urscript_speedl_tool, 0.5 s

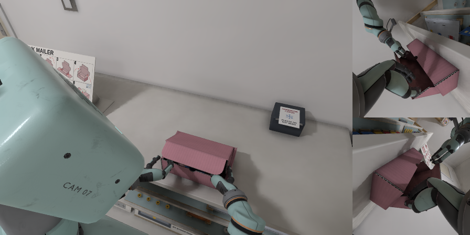R 146 599 426, 44 18 88, -88 -7 46, 0, tips 12 34 103, 17 43 103, 4 46 105. L -58 588 454, 31 20 93, -95 6 31, 21, tips 12 -22 105, 17 -56 105, 3 -55 105. Base. Camera 691, -2 67 75, 100 3 0

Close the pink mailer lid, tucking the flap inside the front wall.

speedl(in_tool([0.000, 0.000, 0.000, 0.00, 0.00, 0.00]), a=5) # right
rq_move(255) # right
set_thumb([0.000, 0.000, 0.000]) # right
set_index([0.000, 0.000, 0.000]) # right
set_middle([0.000, 0.000, 0.000]) # right
speedl(in_tool([-0.013, 0.007, -0.036, -0.24, -0.18, -0.44]), a=5) # left
rq_move(188) # left
set_thumb([0.000, 0.000, 0.000]) # left
set_index([0.000, 0.000, 0.000]) # left
set_middle([0.000, 0.000, 0.000]) # left
set_base([0.000, 0.000, 0.000])
